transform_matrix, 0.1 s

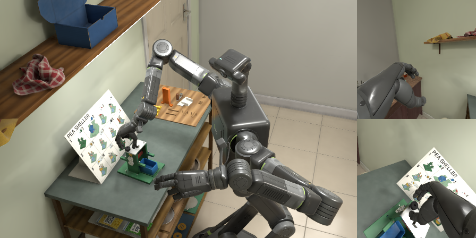R 461 -176 184, 0 0 -100, 97 -25 0, 37, tips 14 21 124, 24 72 125, 7 73 125, -10 40 66, -21 40 59. L 335 421 508, 61 -45 -65, -80 -35 -50, 61, tips 15 -8 124, 24 -85 125, 6 -85 125, -10 -40 66, -21 -39 59. Base. Camera 406 1268 1382, -11 -80 -59, -99 16 -3
right matrix: 0.252 0.968 0.000 0.461 0.968 -0.252 -0.002 -0.176 -0.002 0.001 -1.000 0.184; gripper: 0.037; thumb: 0.014 0.021 0.124; index: 0.024 0.072 0.125; middle: 0.007 0.073 0.125; ring: -0.010 0.040 0.066; little: -0.021 0.040 0.059
left matrix: 0.003 -0.796 0.606 0.335 -0.822 -0.347 -0.452 0.421 0.570 -0.496 -0.655 0.508; gripper: 0.061; thumb: 0.015 -0.008 0.124; index: 0.024 -0.085 0.125; middle: 0.006 -0.085 0.125; ring: -0.010 -0.040 0.066; little: -0.021 -0.039 0.059
base: 0.000 0.000 0.000

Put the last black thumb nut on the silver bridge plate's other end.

right matrix: 0.251 0.968 0.000 0.446 0.968 -0.251 -0.002 -0.198 -0.002 0.001 -1.000 0.215; gripper: 0.041; thumb: 0.015 0.019 0.124; index: 0.024 0.074 0.125; middle: 0.007 0.075 0.125; little: -0.021 0.039 0.060
left matrix: 0.002 -0.796 0.606 0.334 -0.821 -0.347 -0.453 0.421 0.571 -0.496 -0.654 0.508; gripper: 0.062; little: -0.021 -0.039 0.060
